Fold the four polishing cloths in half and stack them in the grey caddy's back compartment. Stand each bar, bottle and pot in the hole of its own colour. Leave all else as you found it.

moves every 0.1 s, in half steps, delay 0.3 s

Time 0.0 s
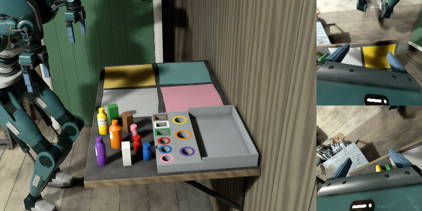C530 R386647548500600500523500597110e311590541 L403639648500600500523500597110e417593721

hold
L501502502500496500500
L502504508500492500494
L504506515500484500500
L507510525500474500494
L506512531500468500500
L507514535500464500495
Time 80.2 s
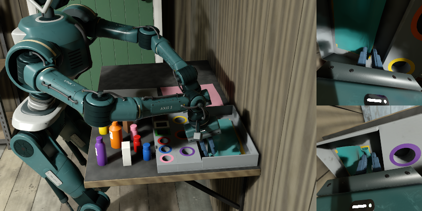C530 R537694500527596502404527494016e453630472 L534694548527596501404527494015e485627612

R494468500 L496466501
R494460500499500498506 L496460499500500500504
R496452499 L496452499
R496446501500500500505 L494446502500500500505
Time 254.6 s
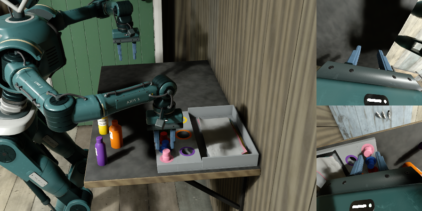C530 R498677489499600499400499491037e429625460 L460654618500600500401500486049e428615684

R420470509501468502500
R414474510501466502500
R414478510501466502504
R414486510501464502500
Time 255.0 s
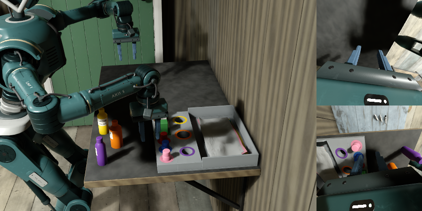C530 R485669490500600499404499473037e421622454 L460654618500600500401500486049e428615684

R414490510501464502507
R412496511501464502500
R412500513501464502503
R423500512501468502500
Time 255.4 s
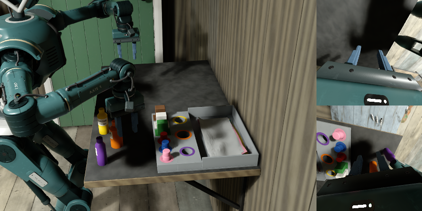C530 R467665492500600499413499450044e409620448 L460654618500600500401500486049e428615684

R437500510501474502500
R454502506501480502500
R470502504501488502500
hold
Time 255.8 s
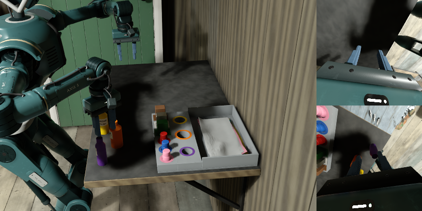C530 R450664494499600499428499430048e396617444 L460654618500600500401500486049e428615684

R496500501
hold
R500500500500500500500
hold
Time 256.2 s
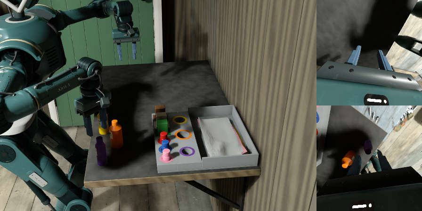C530 R444664495499600499434498425048e391616443 L460654618500600500401500486049e428615684

R502506499
R502514499
R502526501502500499500
R504534501
R504542499
R504548499499500498500
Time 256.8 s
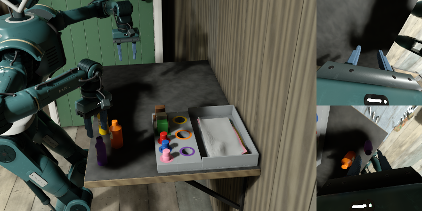C530 R444667495499600499434498425048e391616443 L460654618500600500401500486049e428615684

R502546501
R501546502
R500540500
R500536500
